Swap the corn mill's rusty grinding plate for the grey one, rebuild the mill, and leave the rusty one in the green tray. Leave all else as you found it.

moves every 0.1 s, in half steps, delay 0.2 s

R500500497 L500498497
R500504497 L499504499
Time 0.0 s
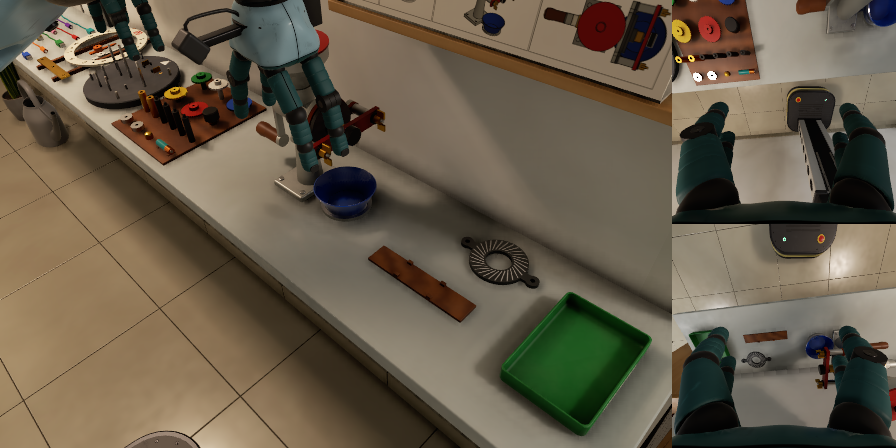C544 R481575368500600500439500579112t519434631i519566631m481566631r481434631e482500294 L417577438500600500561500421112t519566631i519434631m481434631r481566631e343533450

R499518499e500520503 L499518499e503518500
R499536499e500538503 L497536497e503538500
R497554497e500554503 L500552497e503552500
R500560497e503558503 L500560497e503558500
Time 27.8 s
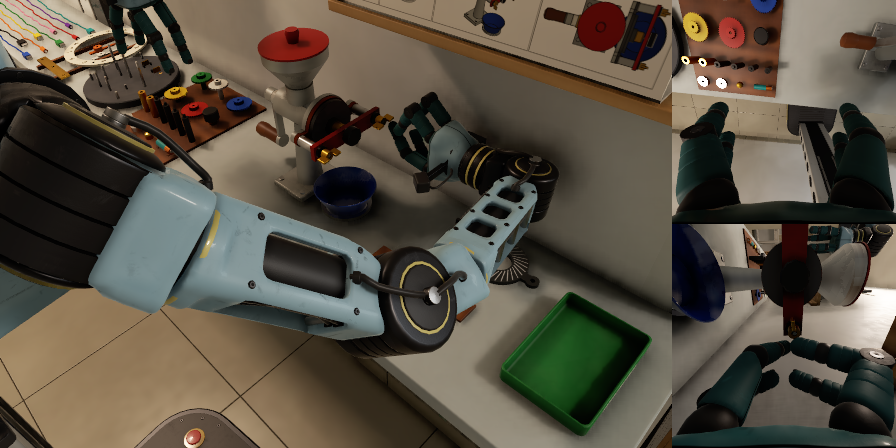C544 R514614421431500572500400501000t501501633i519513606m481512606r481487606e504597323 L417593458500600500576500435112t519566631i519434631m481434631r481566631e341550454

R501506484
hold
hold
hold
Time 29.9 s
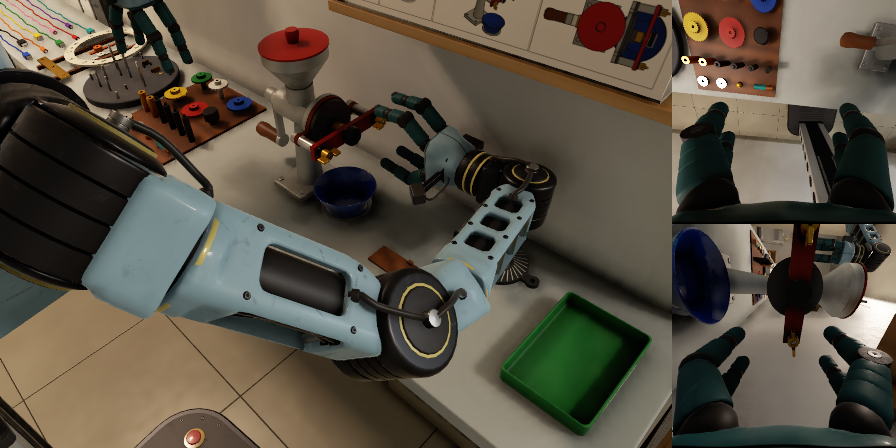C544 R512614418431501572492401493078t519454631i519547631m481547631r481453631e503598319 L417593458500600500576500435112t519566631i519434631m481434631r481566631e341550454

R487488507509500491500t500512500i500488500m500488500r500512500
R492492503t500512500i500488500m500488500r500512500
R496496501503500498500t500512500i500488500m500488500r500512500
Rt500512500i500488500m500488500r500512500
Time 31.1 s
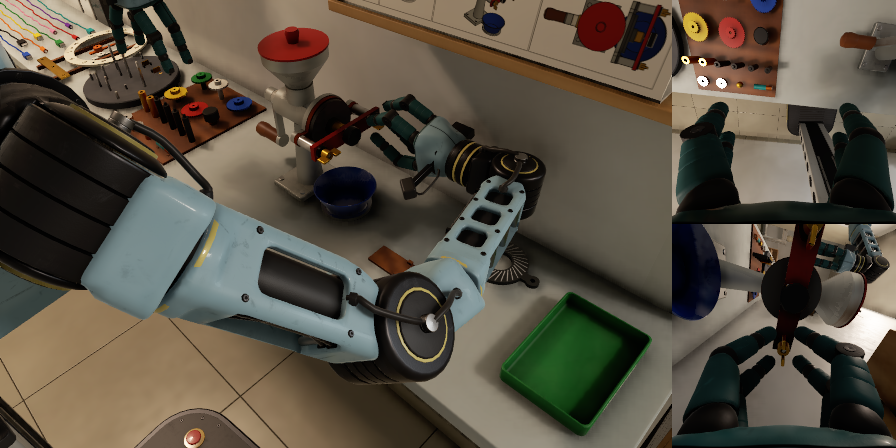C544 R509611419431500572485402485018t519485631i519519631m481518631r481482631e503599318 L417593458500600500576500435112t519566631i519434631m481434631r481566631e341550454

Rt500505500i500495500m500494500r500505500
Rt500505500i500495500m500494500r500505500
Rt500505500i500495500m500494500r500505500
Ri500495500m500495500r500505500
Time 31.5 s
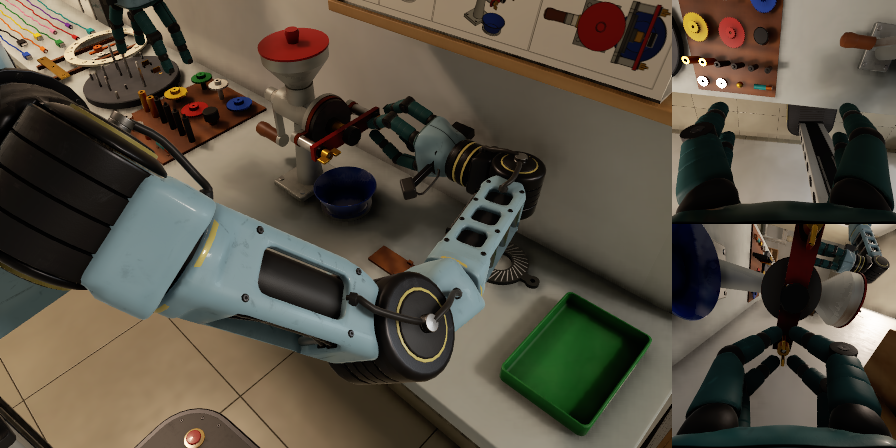C544 R509611419431500572485402485004t519492631i519512631m481510631r481488631e503599318 L417593458500600500576500435112t519566631i519434631m481434631r481566631e341550454

Ri500495500m500499500r500501500
Rt500503499i500496499m500495498r500505498
Rt500507496i500490495m500488494r500512494
Rt500511494i500485492m500482491r500517491
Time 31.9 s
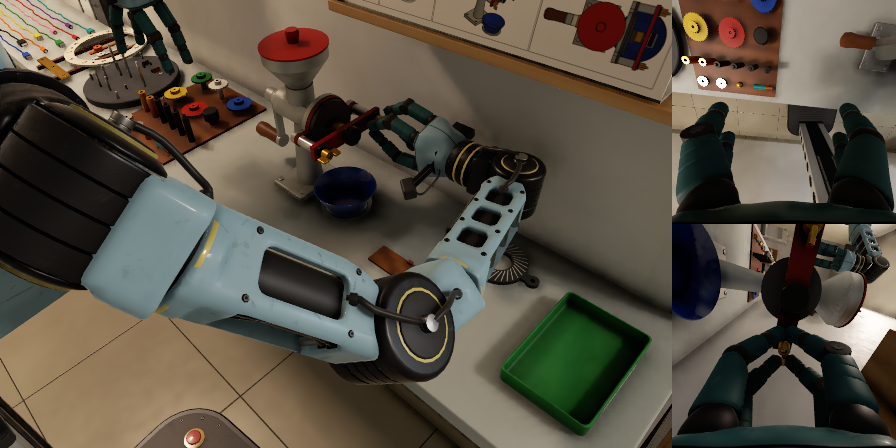C544 R510611419431500572485402485000t519495632i519508632m481508632r481490632e503599318 L417593458500600500576500435112t519566631i519434631m481434631r481566631e341550454

Rt500508496i500489494m500486493r500514493
Ri500489494
Rm500486493r500514494
Rt499508496r500515493
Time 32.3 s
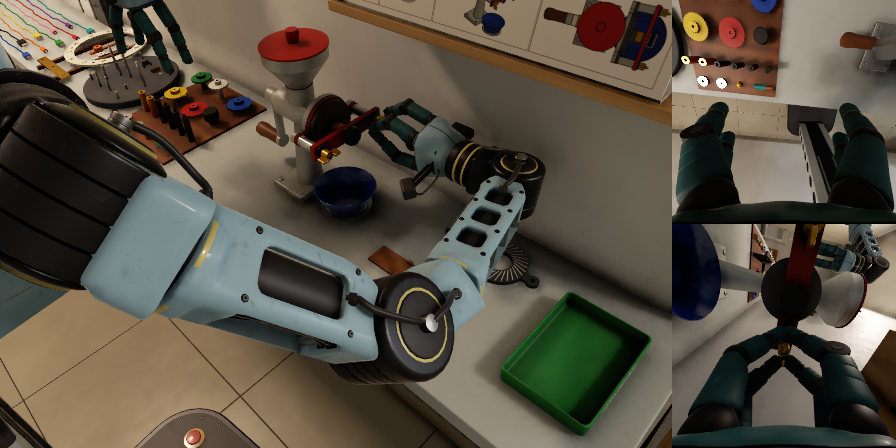C544 R509611419431500572485402486000t519497630i519507631m481506631r481491631e503599318 L417593458500600500576500435112t519566631i519434631m481434631r481566631e341550454

Ri500488494m500485492
hold
Ri500487494
Rt500509496i500486493m500484491r500517492
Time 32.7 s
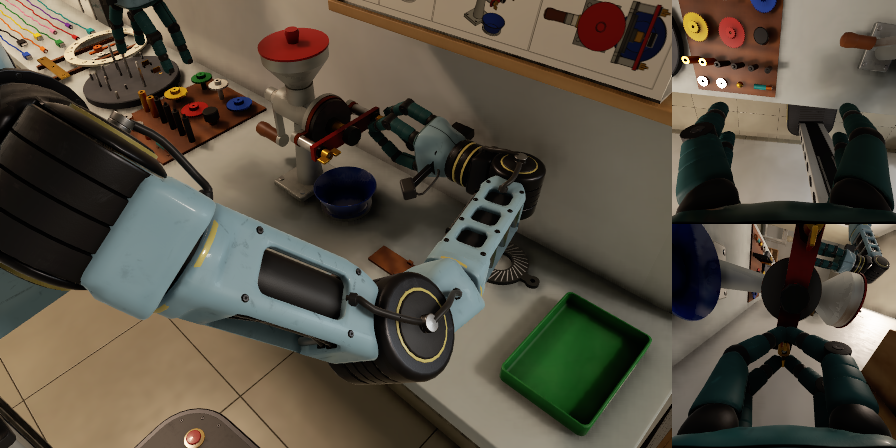C544 R509611419431500572485402486000t519497630i519507630m481506631r481491631e503599318 L417593458500600500576500435112t519566631i519434631m481434631r481566631e341550454

R503498493t500509495i500485492m500482490r500518491
R509498486t500510495
R514502475495500496500i500484492
R514512465485502489500
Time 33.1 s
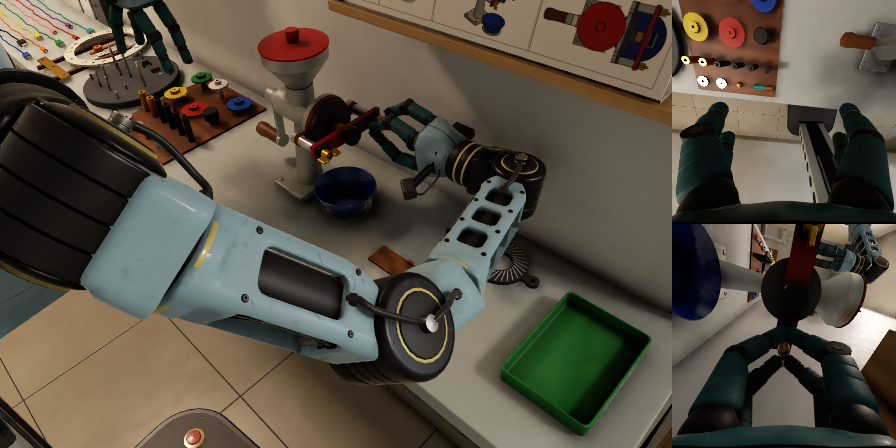C544 R510611419431500572485402485000t519497630i519507630m481506631r481491631e503599318 L417593458500600500576500435112t519566631i519434631m481434631r481566631e341550454

R505524459474504481500e511490453
R493534456468504476500
R480540455464504474500
R473542455464504474500
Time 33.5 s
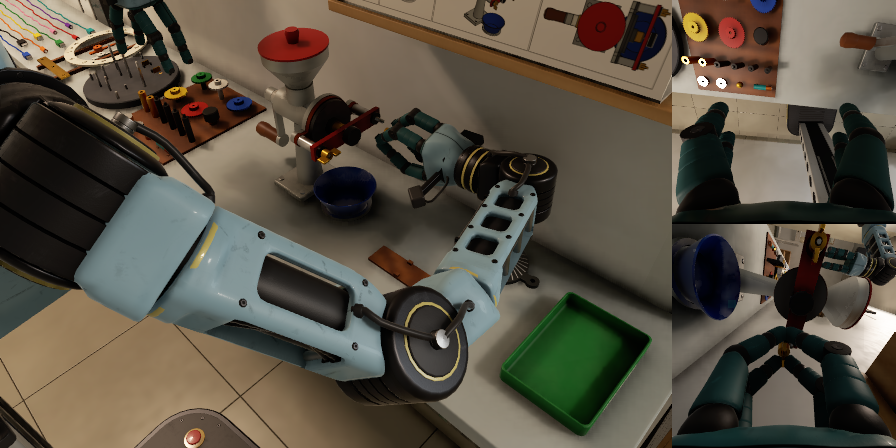C544 R512613414432509573479402493000t519497630i519507630m481506631r481491631e504597313 L417593458500600500576500435112t519566631i519434631m481434631r481566631e341550454

R466542456463504472500
R461542456465504471500
R457540457465504471500
R452536458466506473500
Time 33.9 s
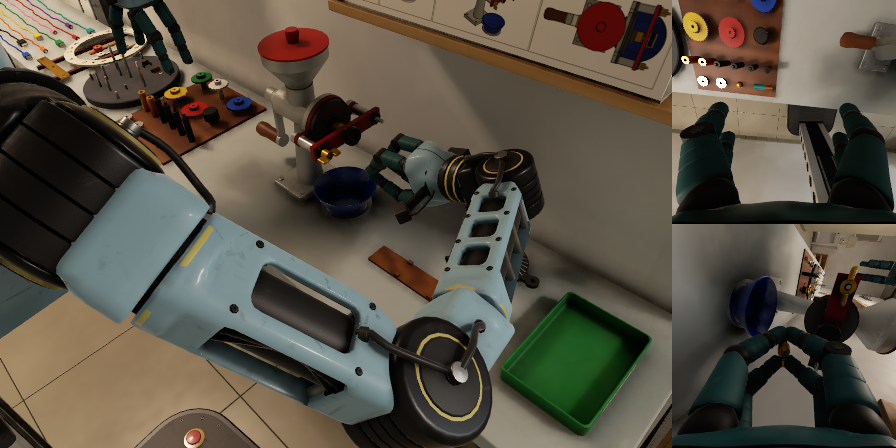C544 R508622407438536570464408515000t519497630i519507631m481506631r481491631e506594301 L417593458500600500576500435112t519566631i519434631m481434631r481566631e341550454

R449534460465506471500
R446530463465506471500
R445526468465504471500
R445524471463504472500
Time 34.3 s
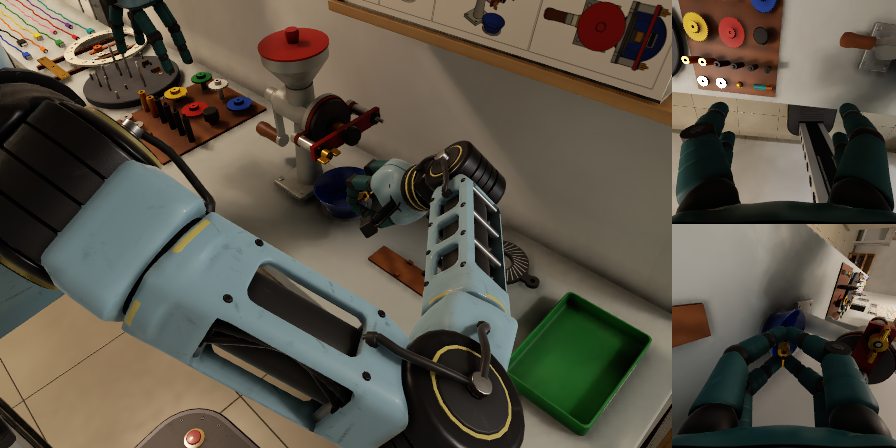C544 R499630399451563560448423538000t519497630i519507631m481506631r481491631e509587292 L417593458500600500576500435112t519566631i519434631m481434631r481566631e341550454

R445520475463504472500
R445516478463504472500
R447512484463504472500
R449508490463506472500
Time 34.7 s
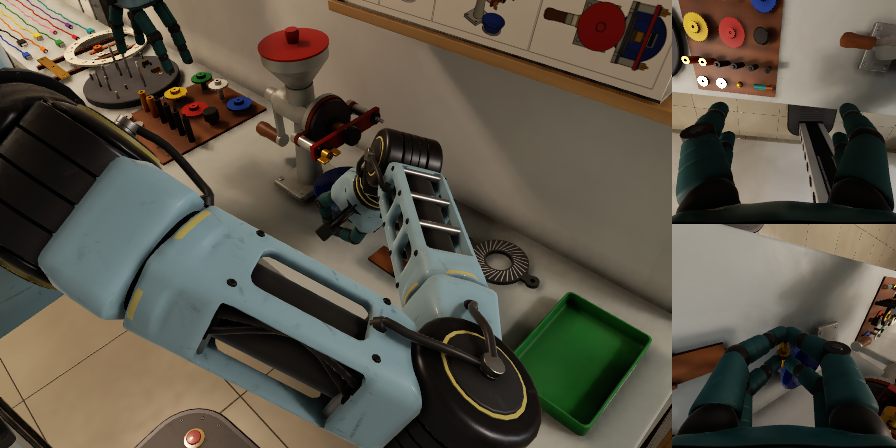C544 R490635393465582545438444554000t519498630i519506630m481506631r481491631e511583291 L417593458500600500576500435112t519566631i519434631m481434631r481566631e341550454

R452506495463506472500
R454506498463504472500
R458506503463504472500
R462508505461504474500
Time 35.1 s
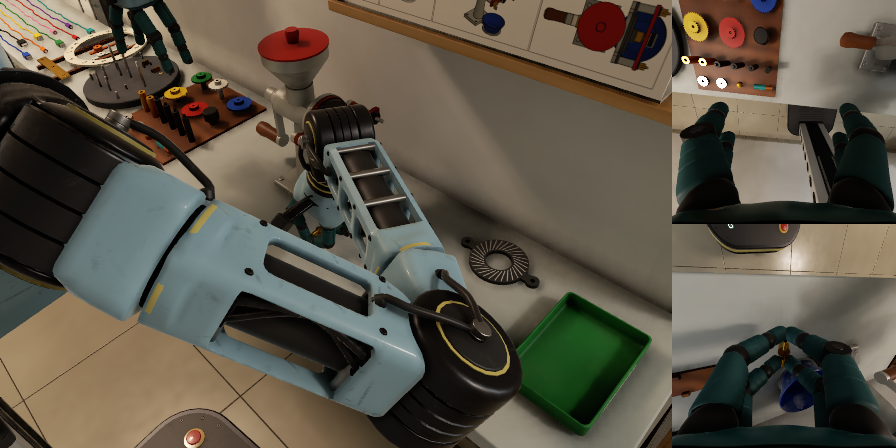C544 R481637391481595526432468566000t519497630i519507631m481506631r481491631e511587301 L417593458500600500576500435112t519566631i519434631m481434631r481566631e341550454

R467514506466504477500
R479524505473502483500
R487524502485502489500
R494516499
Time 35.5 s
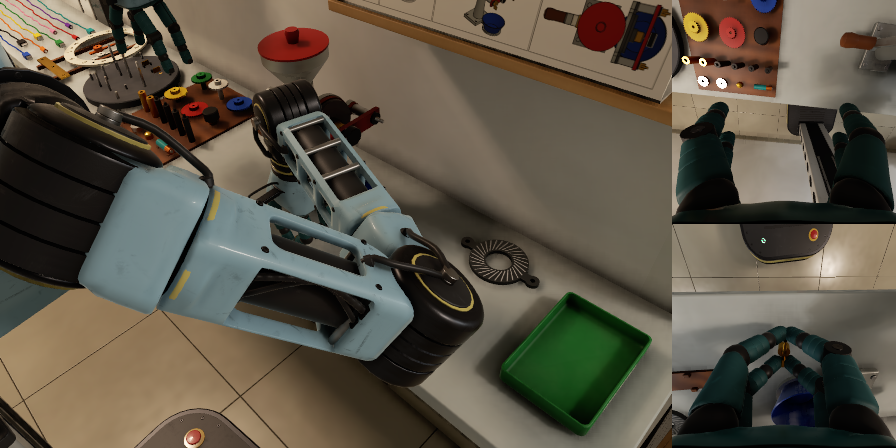C544 R476639392497600505431494572000t519497630i519507631m481506631r481491631e508593317 L417593458500600500576500435112t519566631i519434631m481434631r481566631e341550454

hold
hold
hold
hold
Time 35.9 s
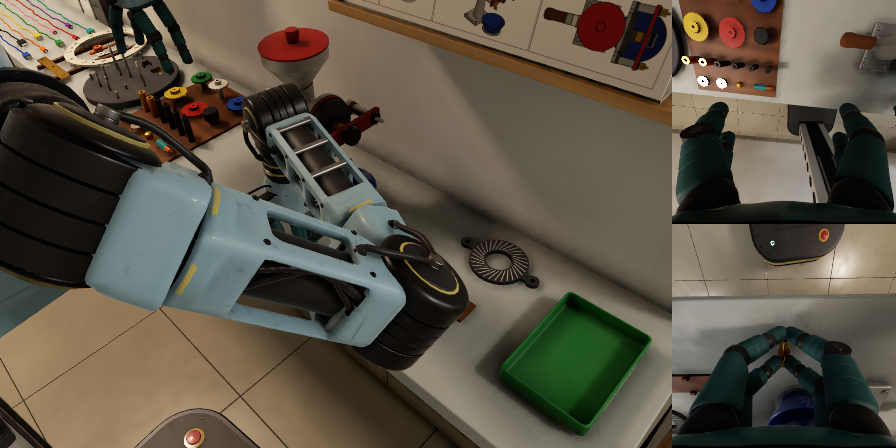C544 R475642392500600500431500573000t519497630i519507631m481506631r481491631e506594322 L417593458500600500576500435112t519566631i519434631m481434631r481566631e341550454

hold
hold
R502500499
hold
hold
R500498497
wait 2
R500504497498498501500
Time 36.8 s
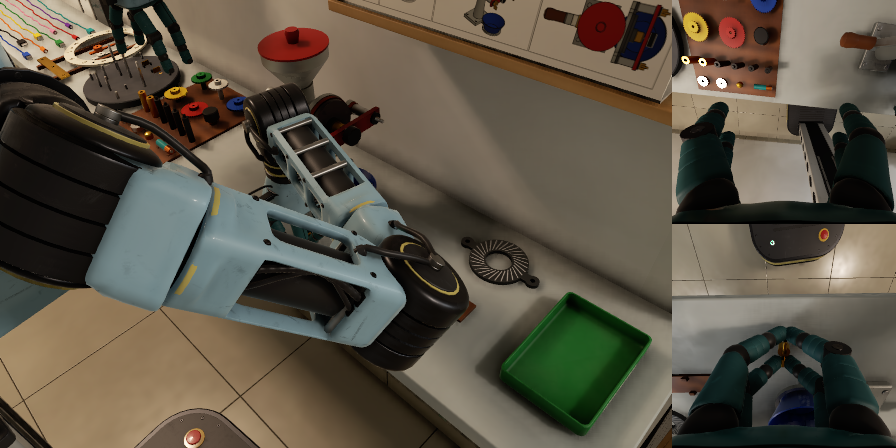C544 R475642392500600501431500573000t519497630i519507631m481506631r481491631e506594322 L417593458500600500576500435112t519566631i519434631m481434631r481566631e341550454

R500510497
R499514496
R499512496t499510495
Rt499504497i500490494m500489494r500512494
Rt499494499i500501498m500501498r500501498
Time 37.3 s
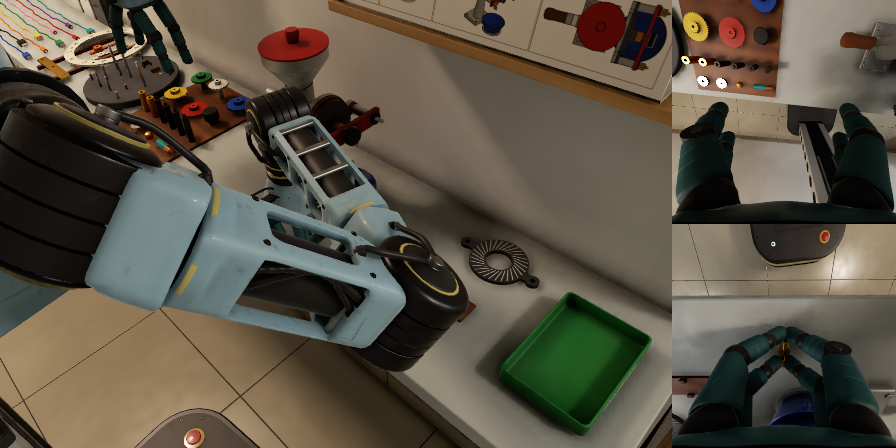C544 R475643392500600500431500572000t519497630i519507631m481506631r481491631e506594322 L417593458500600500576500435112t519566631i519434631m481434631r481566631e341550454

R499500498499500498500t499487501i500510501m500510500r500493500
R499500498t500487501i500511501m500511500r500492500
Ri500509502m500510501r500492501
Rt500496501m500505501r500496501
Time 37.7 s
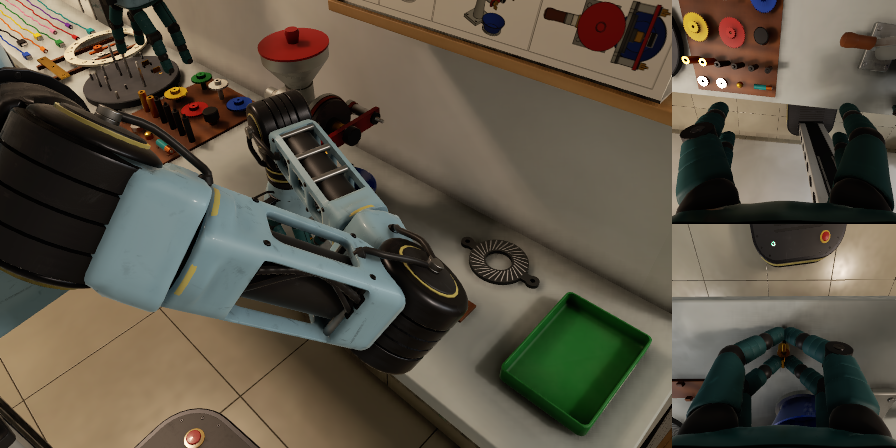C544 R475645392500600500431500572000t519494629i519507629m481507631r481490631e506595322 L417593458500600500576500435112t519566631i519434631m481434631r481566631e341550454

Rm500501500r500499500
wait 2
R499486498
R500470497501500502500
R504454495509500509500
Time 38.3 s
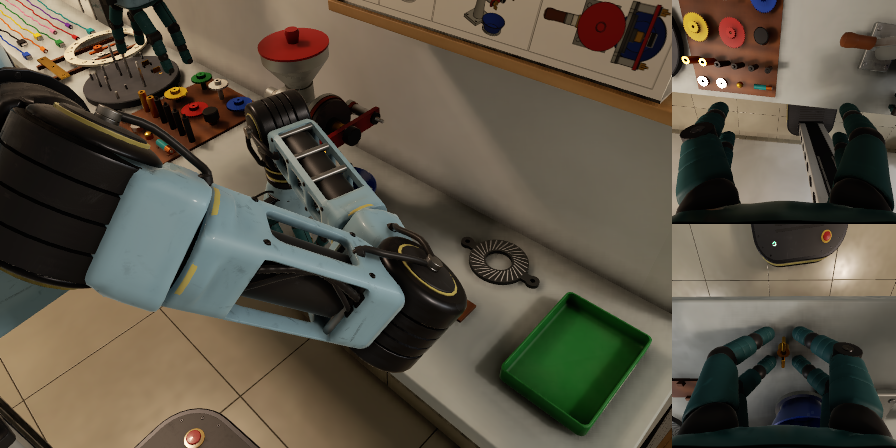C544 R475645392500600499431501572018t518483631i519517631m481517631r481483631e506595322 L417593458500600500576500435112t519566631i519434631m481434631r481566631e341550454

R511448492520500518500
R519448486531500529500
R528452480541500537500
R531456478545500542500
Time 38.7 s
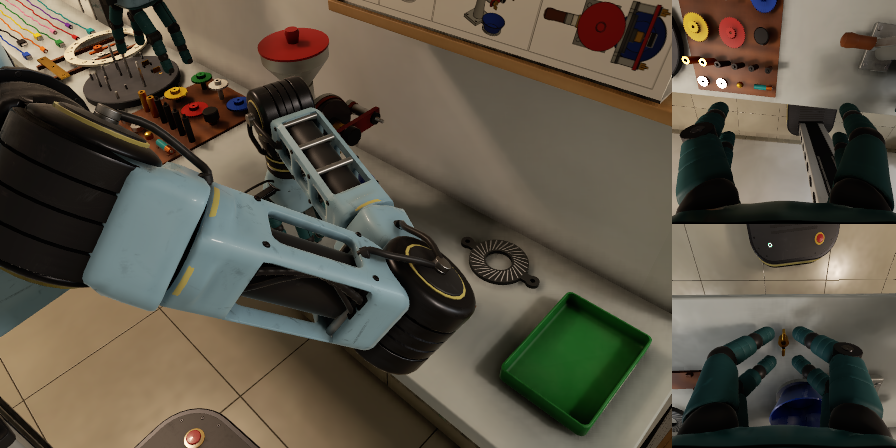C544 R475638391496600504431494572018t518483631i519517631m481517631r481483631e508593319 L417593458500600500576500435112t519566631i519434631m481434631r481566631e341550454

R531460478549500544500
R530464481549500544500
R531466485550500545500
R533468488550500545500
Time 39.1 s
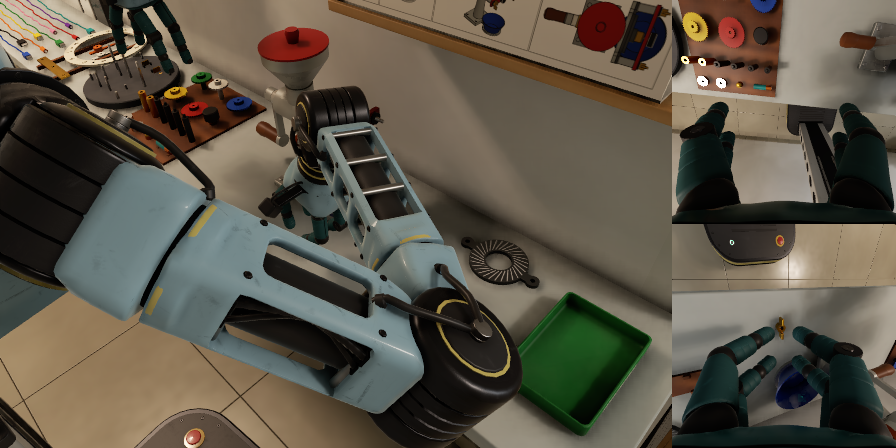C544 R480630389473592529436460566018t518483631i519517631m481517631r481483631e511586298 L417593458500600500576500435112t519566631i519434631m481434631r481566631e341550454

R535468494550502545500
R536468499547502545500
R537468503547502545500
R537468510547502545500
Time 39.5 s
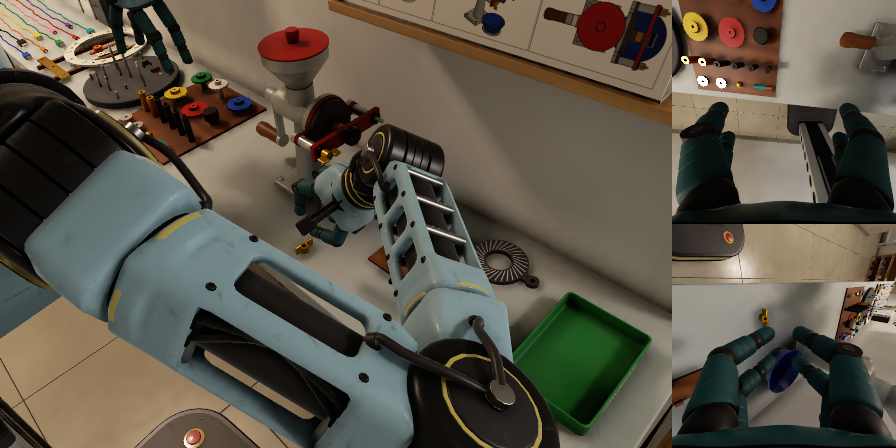C544 R484624387450569552452428549018t518483631i519517631m481517631r481483631e510577282 L417593458500600500576500435112t519566631i519434631m481434631r481566631e341550454

R536466516550502545500
R533466525550500545500
R527466530547500545500
R512474533537500538500
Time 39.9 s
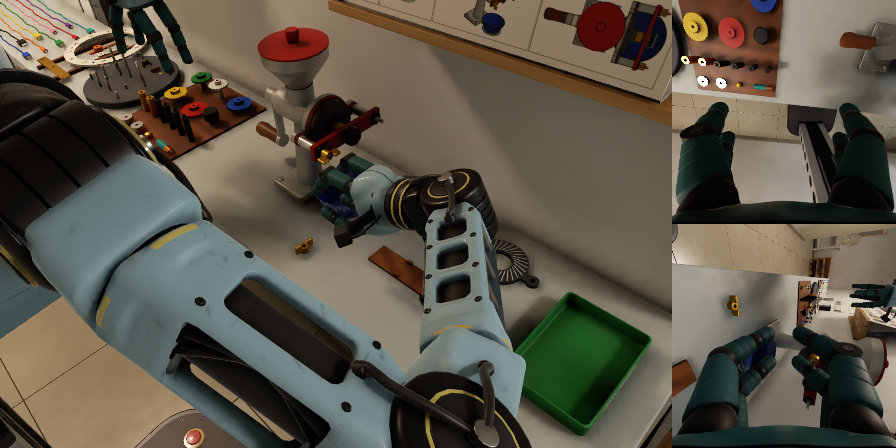C544 R491617389436537567475407526018t518483631i519517631m481517631r481483631e506581280 L417593458500600500576500435112t519566631i519434631m481434631r481566631e341550454

R496484532526500526500
R491492521515500514500
R493498510
hold
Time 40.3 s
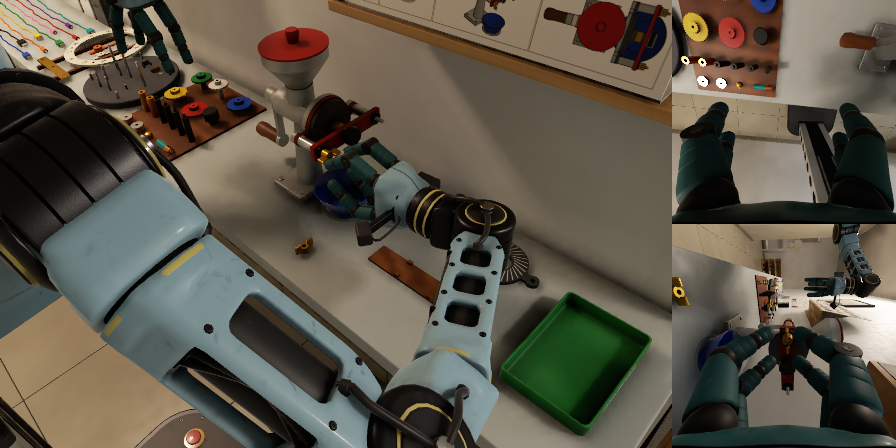C544 R494612395430504572497400503018t518483631i519517631m481517631r481483631e501594287 L417593458500600500576500435112t519566631i519434631m481434631r481566631e341550454

hold
hold
R492498506500502500500
R483498514
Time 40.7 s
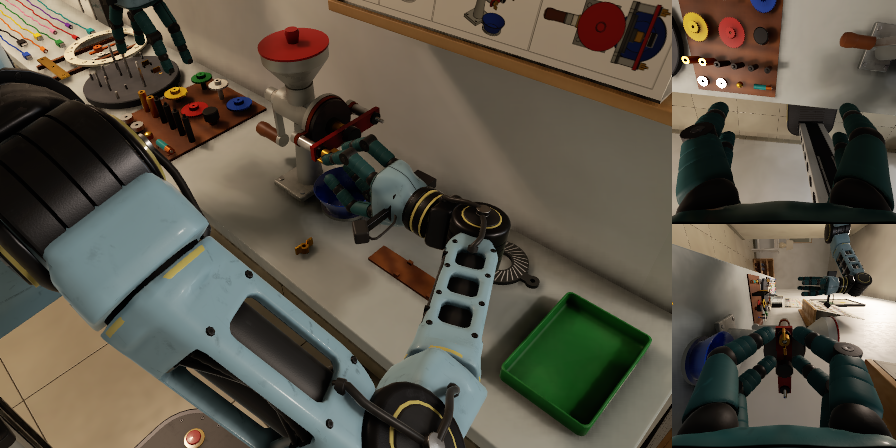C544 R493611396430500572500400500018t518483631i519517631m481517631r481483631e500596288 L417593458500600500576500435112t519566631i519434631m481434631r481566631e341550454

R480498520
R481498518
R487498512
hold
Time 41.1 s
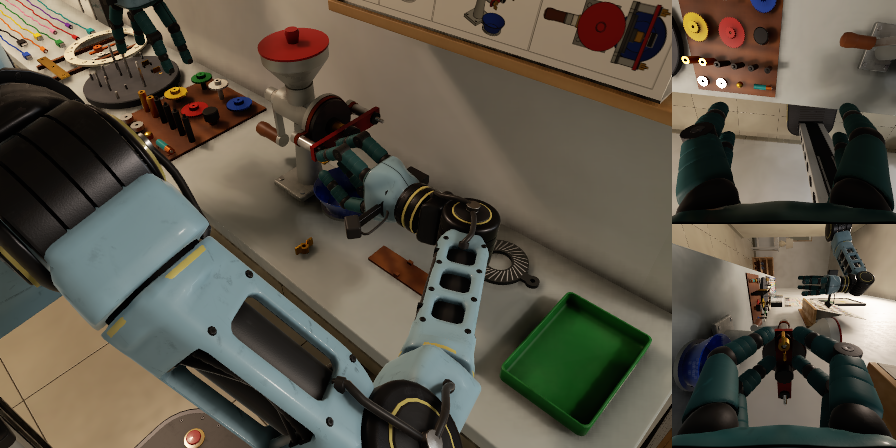C544 R491611398431500572500400500018t518483631i519517631m481517631r481483631e500596289 L417593458500600500576500435112t519566631i519434631m481434631r481566631e341550454

hold
Rt500506500i500495500m500495500r500505500
hold
Rt500506500i500495500m500495500r500505500
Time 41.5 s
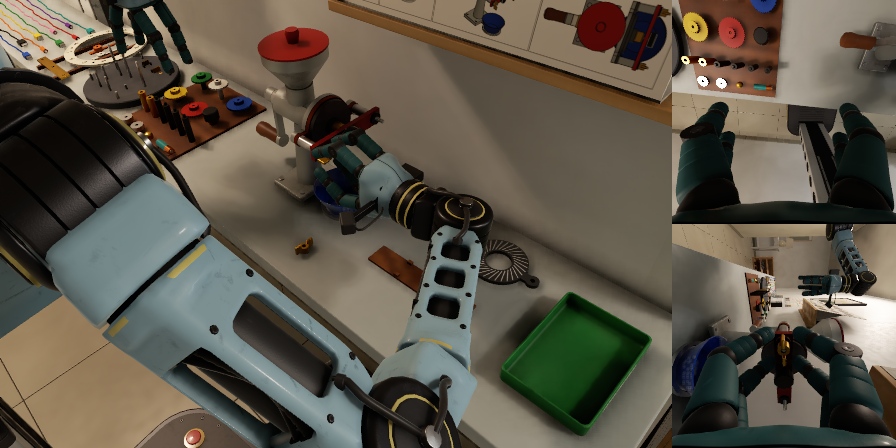C544 R489611400431500572500400500018t518483631i519517631m481517631r481483631e499597290 L417593458500600500576500435112t519566631i519434631m481434631r481566631e341550454

Rt500506500i500495500m500495500r500505500
Rt500506500i500495500m500495500r500505500
Rt500506500i500495500m500495500r500505500
Ri500495500m500495500r500505500
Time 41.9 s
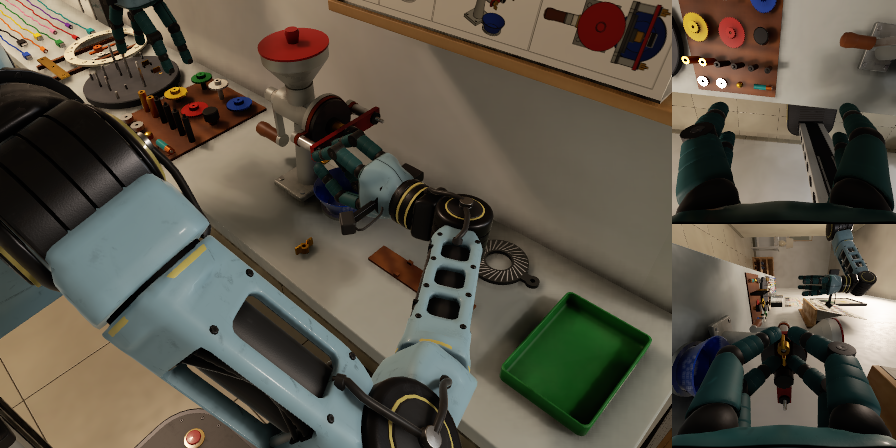C544 R489611400431500572500400501004t518491632i519511631m481511631r481489631e499597290 L417593458500600500576500435112t519566631i519434631m481434631r481566631e341550454

Rt500503498i500496498m500497498r500504498
Rt500507496i500490495m500490495r500510495
Rt500511494i500484491m500484491r500516491
Rt500511494i500483491m500483491r500518491
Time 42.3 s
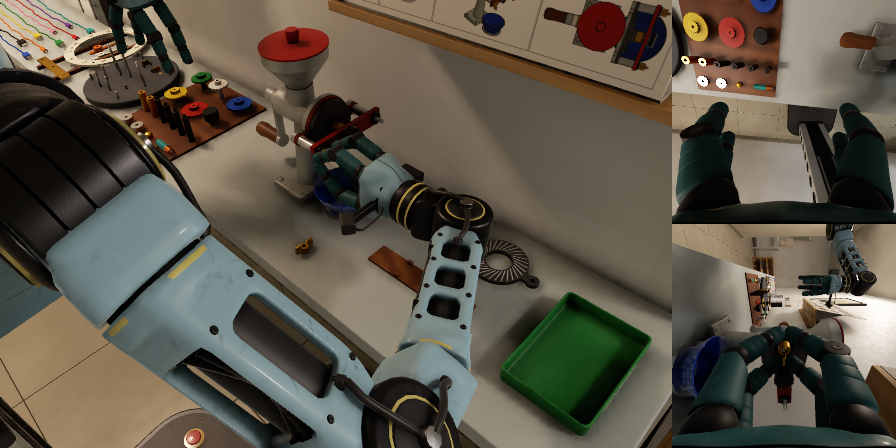C544 R489611400431500572500400501000t519494631i519508631m481508631r481491632e499597290 L417593458500600500576500435112t519566631i519434631m481434631r481566631e341550454

Ri500485492r500517491
hold
hold
R507500490
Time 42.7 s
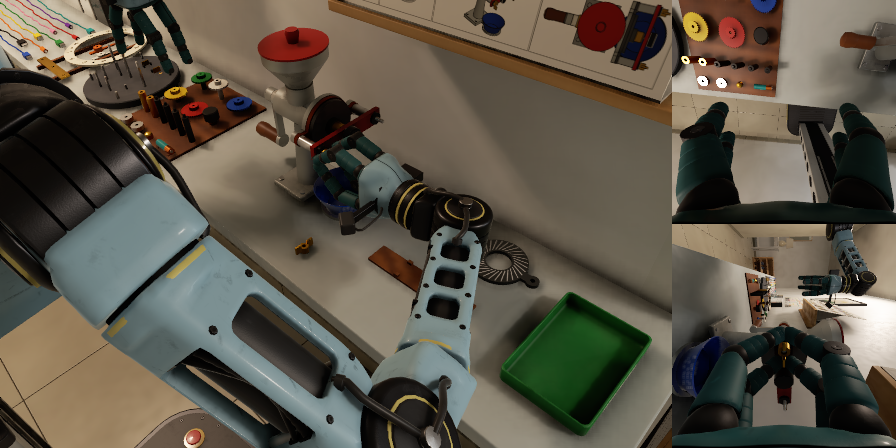C544 R489611400431500572500400501000t519496630i519506630m481507630r481492631e499597290 L417593458500600500576500435112t519566631i519434631m481434631r481566631e341550454

R514500482499502498500
R521504470491502491500
R521506468483500483500
R515512467475500476500
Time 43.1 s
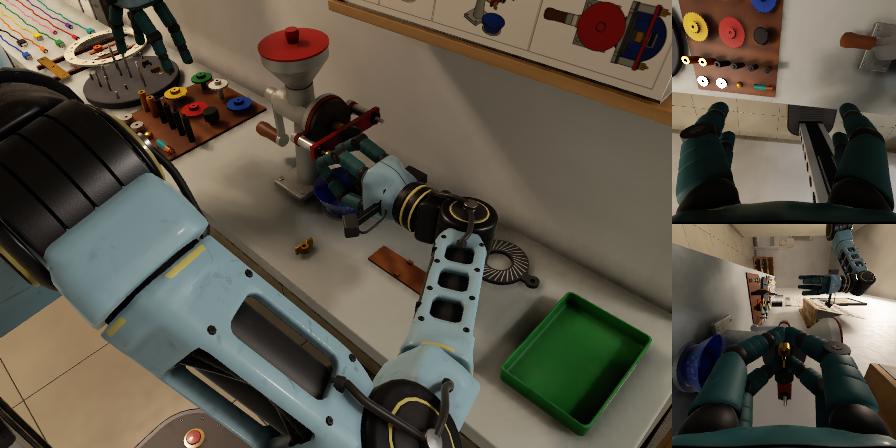C544 R491611398431501573500400501000t519496630i519506630m481507630r481492631e500596289 L417593458500600500576500435112t519566631i519434631m481434631r481566631e341550454

R509516469469498471500e526450474
R505520472468500469500e525448477
R502522476467500467500
R501522477467500467500
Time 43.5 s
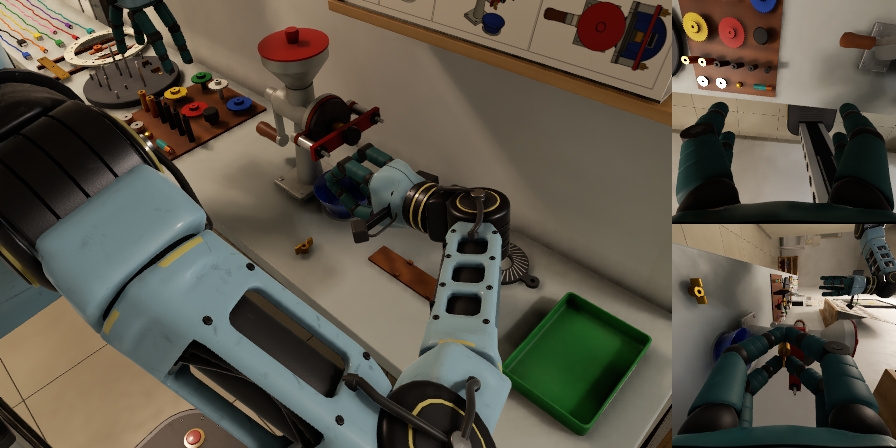C544 R494614393433522571485403517000t519496630i519506630m481507630r481492631e504588284 L417593458500600500576500435112t519566631i519434631m481434631r481566631e341550454

R501522477465500469500
R500524476466500470500
R500524476466500470500
R500524476467498467500
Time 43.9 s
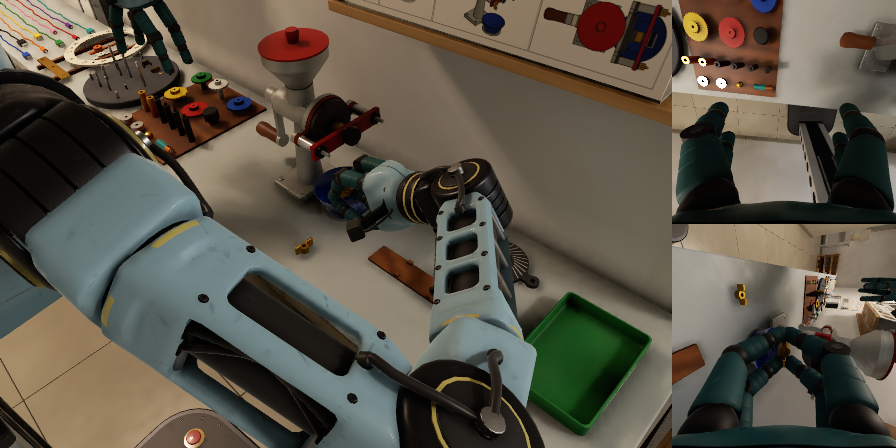C544 R494619389439546565469411533000t519497629i519506630m481507630r481492631e508579281 L417593458500600500576500435112t519566631i519434631m481434631r481566631e341550454

R499524478467498467500
R499524478465498469500
R499524478465500469500
R499524478467500467500
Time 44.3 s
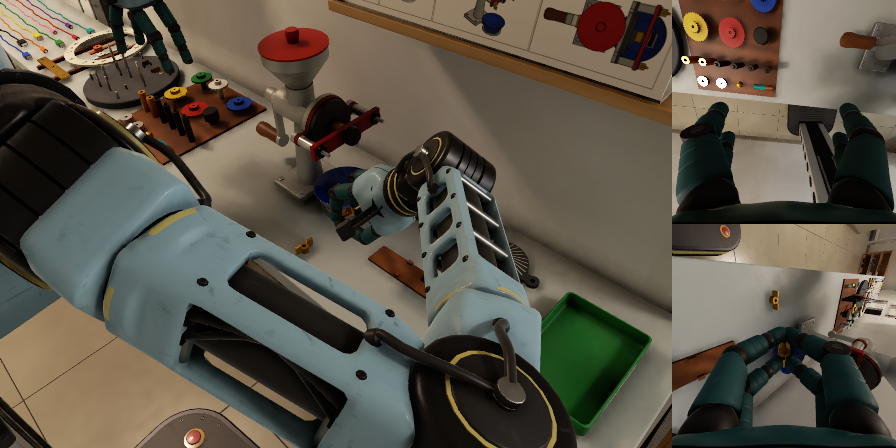C544 R495624385452571551451430552000t519497629i519506630m481507630r481492631e511573281 L417593458500600500576500435112t519566631i519434631m481434631r481566631e341550454

R499524478467500467500
R499524478467500467500
R499524478465500469500
R498526480467500467500
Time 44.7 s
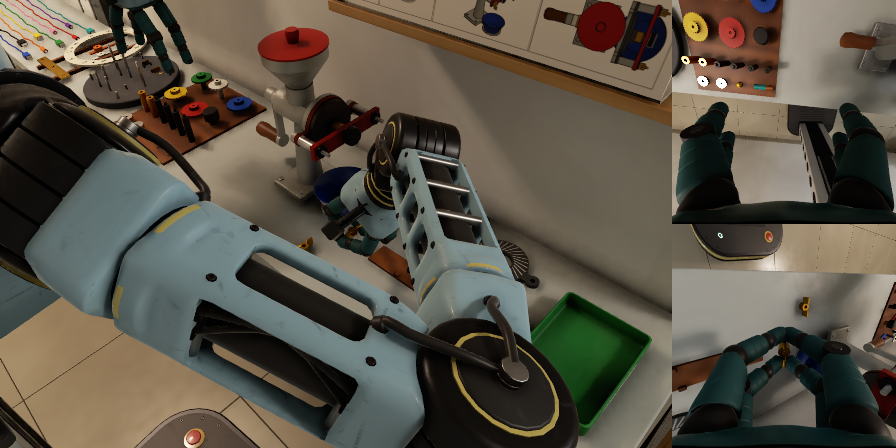C544 R495629381467588534439452564000t519497629i519506630m481507630r481492631e512574285 L417593458500600500576500435112t519566631i519434631m481434631r481566631e341550454

R498528480467500467500
R496532481467500467500
R496534484466500470500
R496538488474500477500
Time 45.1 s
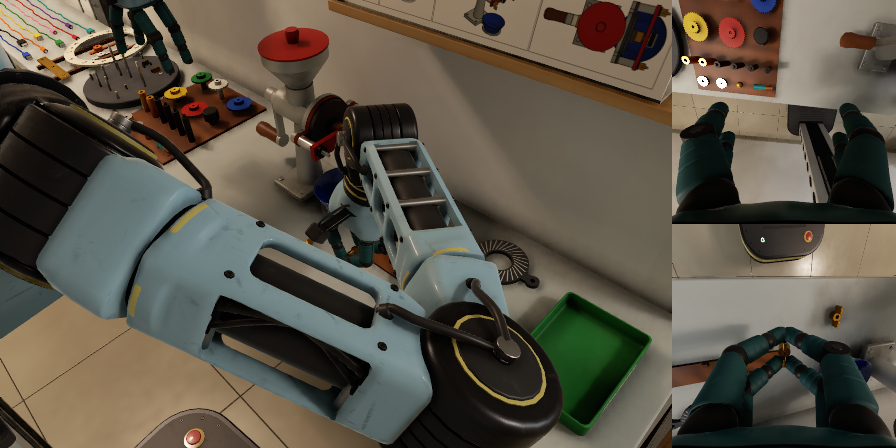C544 R496635377486598516433479571000t519497629i519506630m481507630r481492631e513579291 L417593458500600500576500435112t519566631i519434631m481434631r481566631e341550454

R497538492481500484500
R496526495
R498512497
hold
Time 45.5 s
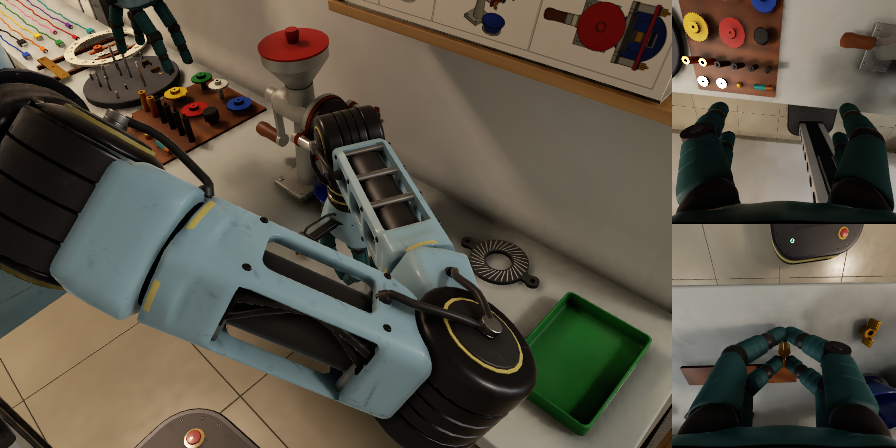C544 R496641375498600502432498573000t519496630i519507630m481507630r481492631e512584299 L417593458500600500576500435112t519566631i519434631m481434631r481566631e341550454

hold
hold
R499506498
R499512498500498500500
R499514498
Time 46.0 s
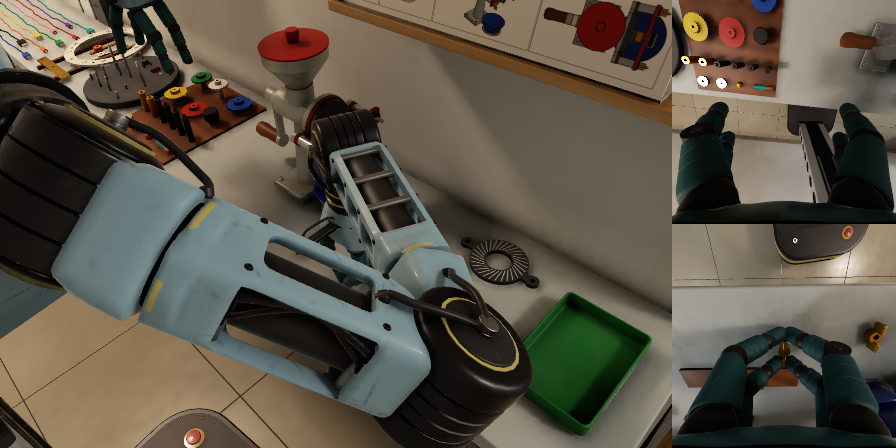C544 R496642374500600500431500573000t519496630i519507630m481507630r481492631e512585300 L417593458500600500576500435112t519566631i519434631m481434631r481566631e341550454

R500512497m500484492r500516492
Rt499504498i500490495m500490495r500510495
Rt499495501i500501499m500501499r500499499
R499500498t500487502i500510501m500509501r500492501
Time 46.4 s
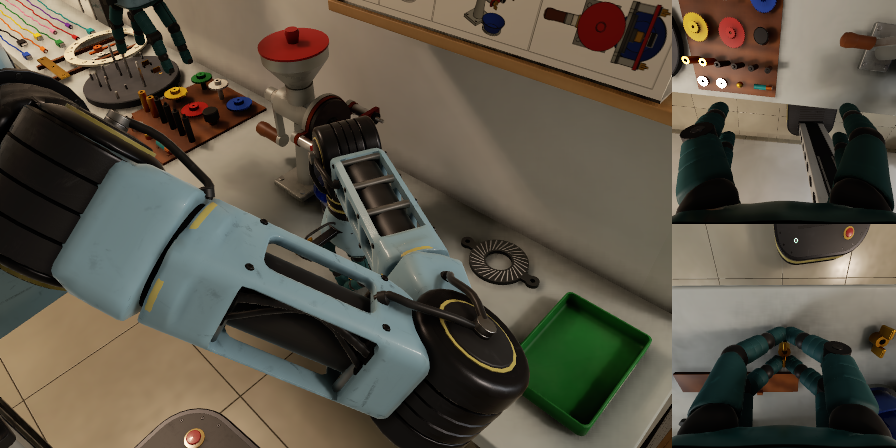C544 R496645374500600500431500572000t519497630i519506630m481507630r481492631e511586300 L417593458500600500576500435112t519566631i519434631m481434631r481566631e341550454

Rt500488501i500511501m500510500r500491500
Rt500490501i500510502m500509501r500491501
Rt500496500m500504500r500496500
Rt500499500i500502500
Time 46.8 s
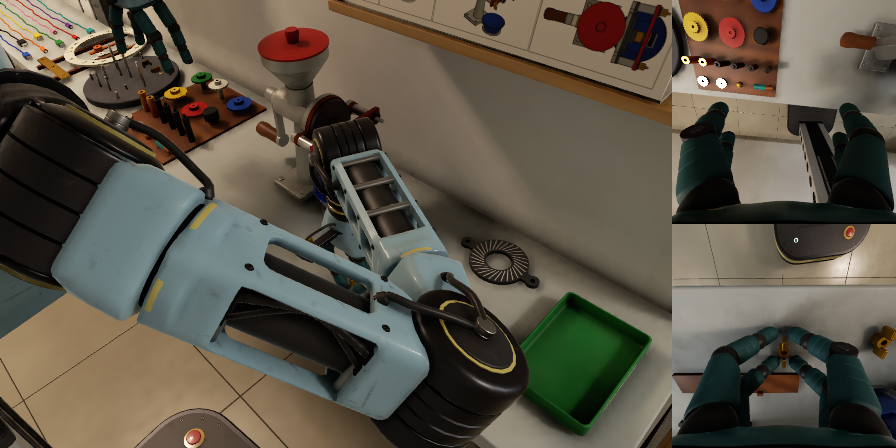C544 R496645374500600500431500572009t519487631i519512630m481513631r481487631e511586299 L417593458500600500576500435112t519566631i519434631m481434631r481566631e341550454

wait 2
R499486498
R500472500t500494500i500506500m500506500r500494500
R502456503509500506500
R504450509518500514500
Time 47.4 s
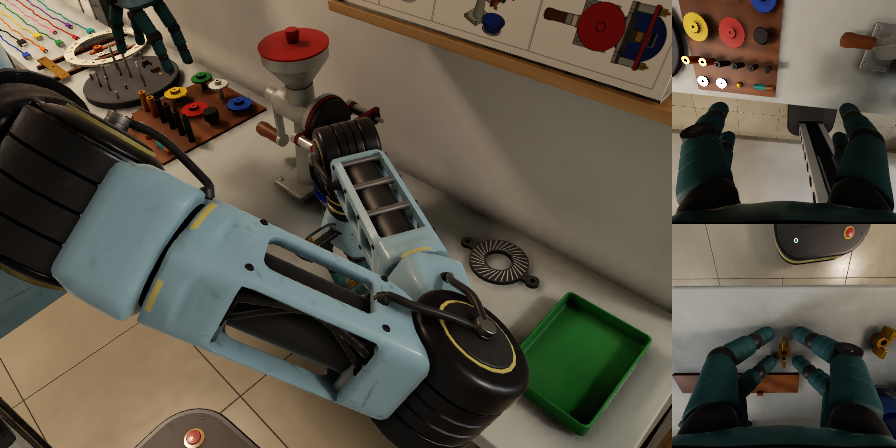C544 R496644374500600500431500572018t519483631i519517631m481517631r481483631e511586299 L417593458500600500576500435112t519566631i519434631m481434631r481566631e341550454

R508450519530500528500
R513454528537500538500
R516456536543500543500
R516460540546500543500
